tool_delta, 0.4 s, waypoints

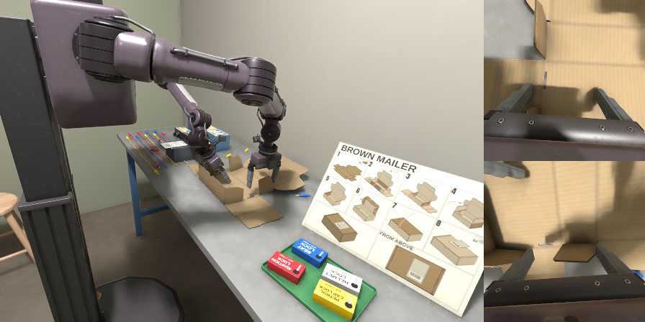R 106 441 868, -6 100 5, 85 3 53, 106. L -55 484 998, 45 85 27, 49 1 -87, 109. Base. Camera 1303, 3 38 92, 100 -7 0

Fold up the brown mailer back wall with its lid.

R501451474508500500498 L487496513504501500501 B500500500
